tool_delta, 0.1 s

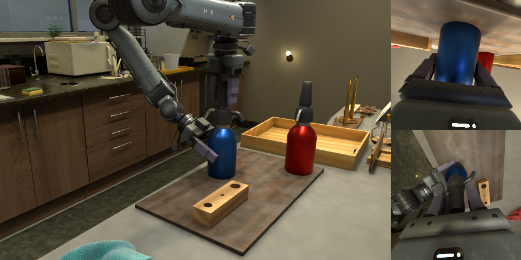R 81 188 923, 0 100 0, 70 0 -72, 50. L 78 350 923, 73 47 -50, 57 0 82, 86. Base. Camera 432, 0 29 96, 100 0 0

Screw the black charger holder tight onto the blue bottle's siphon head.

R499501501500500500500 L499501500500499500492 B500500500
